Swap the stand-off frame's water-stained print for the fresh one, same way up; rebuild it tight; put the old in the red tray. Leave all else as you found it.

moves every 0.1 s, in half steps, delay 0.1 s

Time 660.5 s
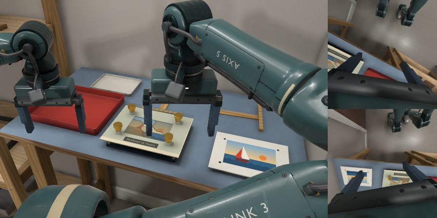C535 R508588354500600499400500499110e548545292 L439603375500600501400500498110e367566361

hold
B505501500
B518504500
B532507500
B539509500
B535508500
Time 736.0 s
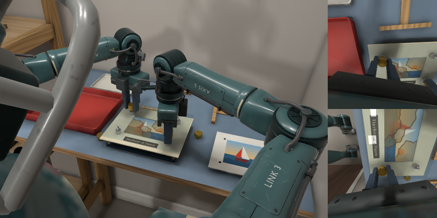C535 R504623390500600501489499599024e554572334 L477623427500600499593500464024e414577387

R500500500498380499500 L501500504501380503500
R500500500498382499500 L501498504502382501500
R500498500499382497500 L501496504502382501500
R500496500499382497500 L501496504500380500500
R500496500498380499500 L499494504500380500500
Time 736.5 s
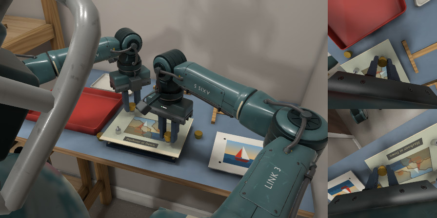C535 R504623391501600501406500533024e554573334 L477623427500600500573500569024e414577387

R500496500498382499500 L499494502499382502500
R500498500498390499500 L499496502499388502500
R500498500500430500500 L499496502500430500500
hold
hold
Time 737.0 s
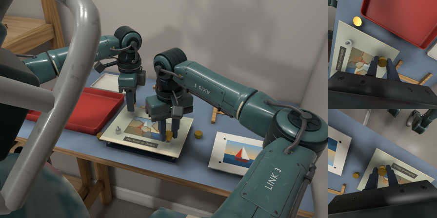C535 R504622391500600501409500459024e554574334 L477622427501600500506500600024e414577387

hold
R500488500 L500488500
R500476500500506500500 L500478500499508502500
R504480499500532500500 L496482501500546500500
R511494498500558500500e506488494 L491494501500588500500
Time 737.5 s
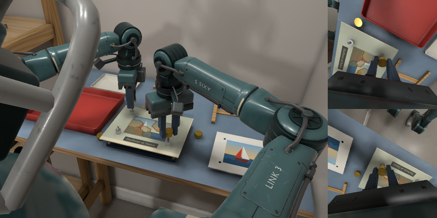C535 R504619390500600501405500469024e554572334 L477618428500600499521500598024e415575387

R516500497500572500500 L486500504501606498500
R520500496500574500500 L484500503501608498500
R523500495500576500500 L480500504500612500500
R523498495502574501500 L480500504500612500500
R525498496502574501500 L482498504501610498500
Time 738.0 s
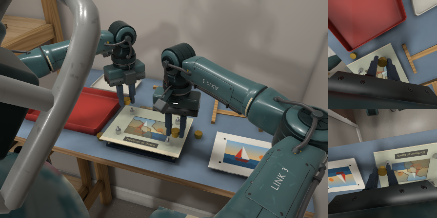C535 R510619389500600500407500537024e557571331 L472619429500600499594500533024e410575388

R523500495500576500500 L482498504501610498500
R523500495499574502500 L480500504501610498500
R523500495502574501500 L480500504501610498500
R523500495502576501500 L482500504500612500500
R523500495500576500500 L482500504500612500500
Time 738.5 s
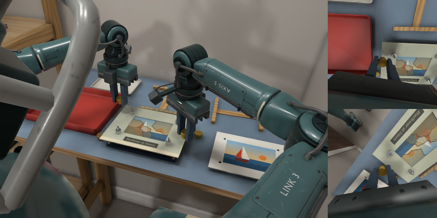C535 R516619388500600501448500585024e560571329 L467619430500600500582500443024e406575388

R522500497500574500500e511492487 L482500504501610498500
R520502498500574500500 L482502504501610498500
R513508498502574501500 L489508502500610500500
R507516498502570501500 L496516501500606500500
R503516499500546500500 L498516499500570500500
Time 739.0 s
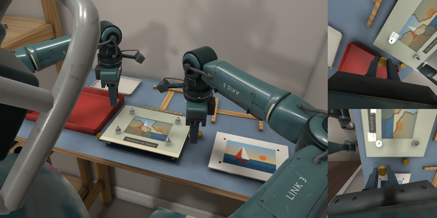C535 R521621387500600501521499598024e563571325 L463620431500600500484500401024e402576389

R500516500500522500500 L498516499500532500500
R500530500 L500530500
R501546498 L500546500
R500554500 L500554500
R500552500 L500552500501500498500
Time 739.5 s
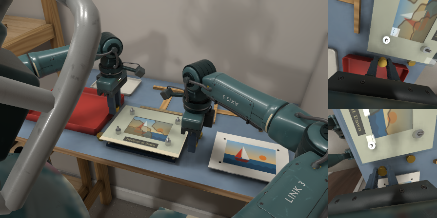C535 R521629387500600500531499595024e563574325 L463629431500600500470500405024e401579389

R500540500 L500540500
R500526500 L500526500
R500512500
hold
hold
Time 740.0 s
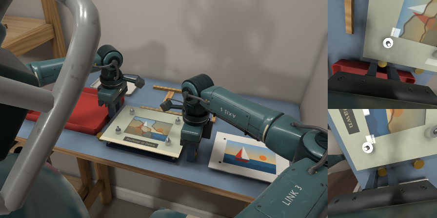C535 R521636387500600501531499595024e563578326 L463636431500600500470500405024e401583389

R500502500500500500518 L500502500500500500518
hold
hold
hold
hold
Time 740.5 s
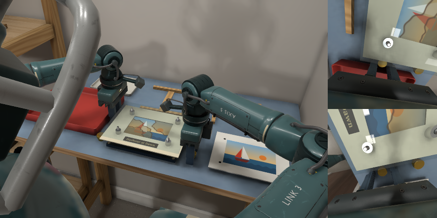C535 R521637387500600501531499595042e563578326 L463636431500600500470500405024e401583389

hold
hold
hold
L500500500
hold
R502486501 L500488500
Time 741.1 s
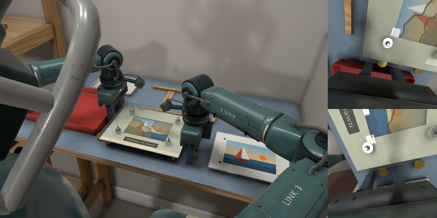C535 R520637387500600500531499595042e563578326 L463636430500600500470500405042e401583389

R502462501 L500464500
R500446500 L500444500
R498442499 L500440500
R495448503501524504509 L503450497497478497509
R490462509502566513500e501484498 L509464492492436491500
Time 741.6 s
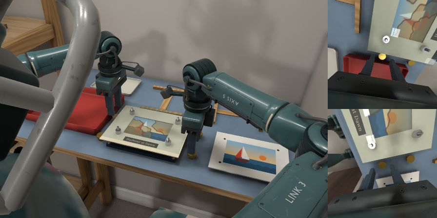C535 R520624388499600501537499593047e563573325 L463624430502600499476500403045e401578389

R482474521500594519540e497490501 L515472480490406486540
R473474535499602523540e487490514 L522472465486398485540
R463476547496602524540 L526476454482398485540
R459486554492602525533 L531486445477398488532
R462494550487600525500 L529494451472398489500
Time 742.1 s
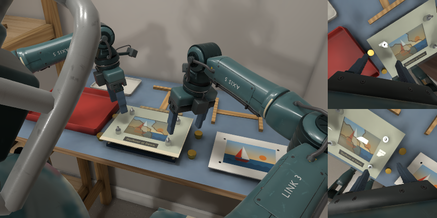C535 R512617398482598506595516525087e559571329 L470617420518598494562484424087e395579389

R470496538485600527500 L523496463470398490500
R482498521487578521500 L514498477475420492500
R493500508492538510500 L506498489487462496500
L501500498
hold
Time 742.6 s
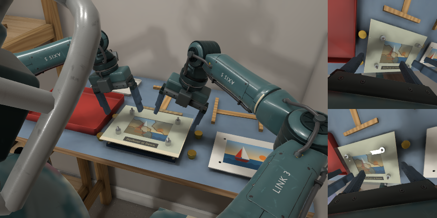C535 R508617403472595509591530470102e557572332 L473617415529595491591470472101e391581389

hold
hold
R500500500
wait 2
R496516499 L501516503
R494532498 L503534503
R492542497 L505542504
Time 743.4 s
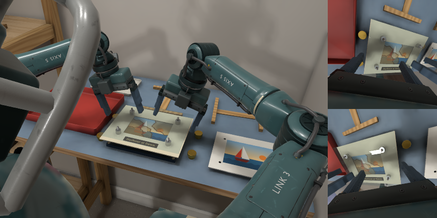C535 R507620403472596509591529471102e557574332 L473620415529595491591470471101e391583388

R492540499 L506540500
R491526501 L509524499
R489510502 L509510497
R491502503 L509502497
R493500502 L507502498
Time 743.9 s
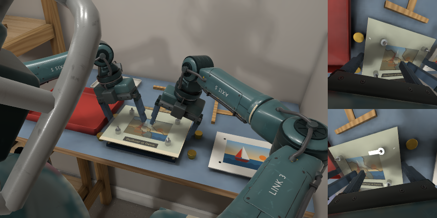C535 R505626403472596509591529471102e557576332 L475626415529595491591470471101e392586388

R493500502
R493500502501500503500
hold
hold
R491492503 L509492497
R488486504 L512486496
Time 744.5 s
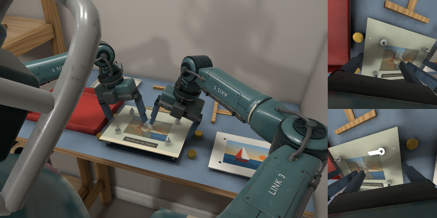C535 R505626404473596509591529470103e556576333 L476626415528596491591471471102e393585388

R487474502 L513474494
R487464502 L511466493
R487462502 L510462495
R487464502 L512462496
R487470502 L512470496
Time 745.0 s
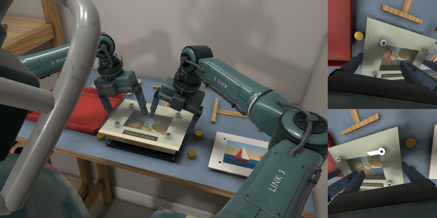C535 R505619404473596509591528470103e556573333 L476619415527596491592472471102e394582389

R487478502 L511478493
R487486502 L511486493
hold
hold
hold
R491496508 L515498501
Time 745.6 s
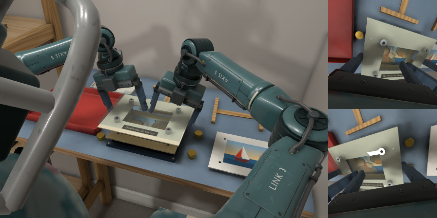C535 R505616404474596509591528470103e556571333 L476616415527596491591472471102e394580389

R497496516 L520498509499502496500
R504498527 L527498520
R507498534501500504500 L533496528
R510496539 L535496533499502496500
R510496539 L533496532
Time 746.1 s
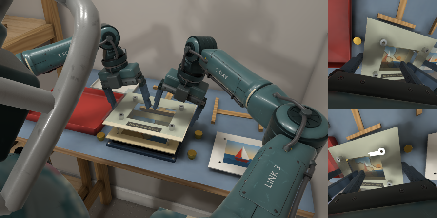C535 R508616408473596509591528470103e553572335 L479616420527596491591472471102e400579389

R504498531503500503500 L530496525499502496500
R499498521 L525496515
R494496511 L518496504
hold
hold
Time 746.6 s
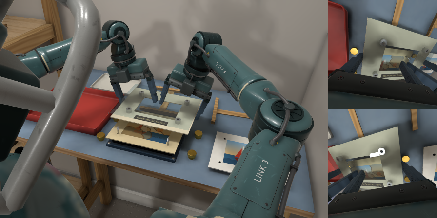C535 R512616415474596509591528469103e548572338 L483616427526596491591472470102e409578388

hold
B504500500
B515500501
B530499502
B544499502
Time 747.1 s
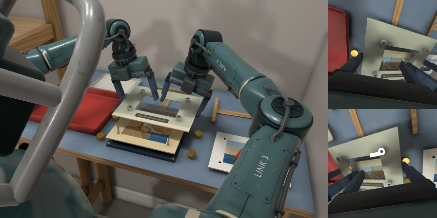C535 R514615421474596510591528469103e550572345 L485616432527596491591472470102e411578394

B553499502
B556499503
B552499503
B542499502
B530499501
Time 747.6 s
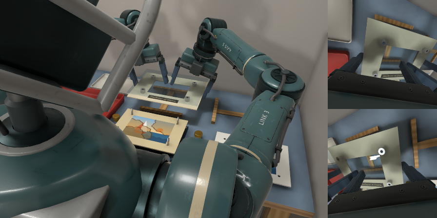C535 R522616448474596509591528470103e559572372 L493616459527596491592472471102e419578419

B513499501
hold
hold
hold
hold
